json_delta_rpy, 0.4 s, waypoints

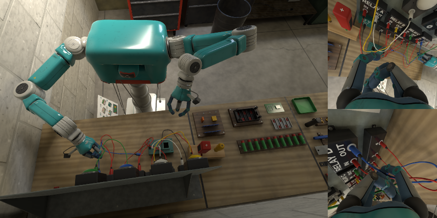R 584 -115 1025, 45 48 -75, -89 24 -38, 0, tips 0 22 80, 5 0 121, 0 -8 98, -5 0 121. L 424 249 1194, 58 -18 -80, 76 -24 60, 0, tips 0 -22 80, 15 0 123, 0 8 98, -15 0 123. Base. Camera 712 187 1860, -42 1 -91, 0 100 1

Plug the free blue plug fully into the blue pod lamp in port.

{"right": {"position": {"x": -8.7, "y": -7.2, "z": 0.2}, "rotation": {"roll": -0.9, "pitch": 0.3, "yaw": -0.9}, "thumb": {"thumb_x": 0.0, "thumb_y": 1.7, "thumb_z": 4.7}, "index": {"index_x": -2.8, "index_y": 0.0, "index_z": -1.5}, "middle": {"middle_x": 0.0, "middle_y": -9.0, "middle_z": -10.7}, "ring": {"ring_x": 2.8, "ring_y": 0.0, "ring_z": -1.6}}, "left": {"position": {"x": -0.8, "y": -0.2, "z": 0.3}, "rotation": {"roll": 0.1, "pitch": 0.1, "yaw": 0.2}, "thumb": {"thumb_x": 0.0, "thumb_y": -1.3, "thumb_z": 5.3}, "index": {"index_x": -0.1, "index_y": 0.0, "index_z": 0.0}, "middle": {"middle_x": 0.0, "middle_y": 9.7, "middle_z": -10.4}, "ring": {"ring_x": 0.1, "ring_y": 0.0, "ring_z": 0.0}}, "base": {"forward": 0.1, "left": 0.0, "turn_left": 0.0}}
